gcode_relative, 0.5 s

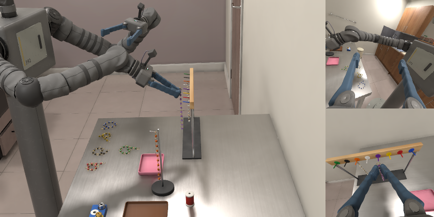R 769 -90 207, 80 21 -56, 26 -97 0, 4. L 452 103 349, -27 -96 -7, -95 25 17, 124. Camera 1223 -1487 871, -31 84 -44, 95 32 -6

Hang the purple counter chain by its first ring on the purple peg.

T1 G91 G1 X7.6 Y1.7 Z-1.4 A0.0 B0.0 C0.0 S5.1
